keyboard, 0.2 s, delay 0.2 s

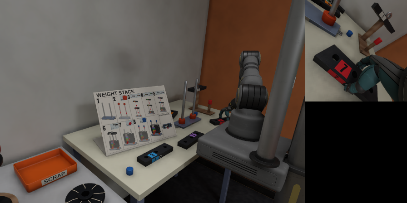R 512 499 1258, 0 100 0, -33 0 95, 49, tips 13 9 105, 17 68 105, 4 71 105. Base. Camera 515, 1 30 96, 100 -5 0

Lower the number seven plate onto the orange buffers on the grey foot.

> r11 w1 x15
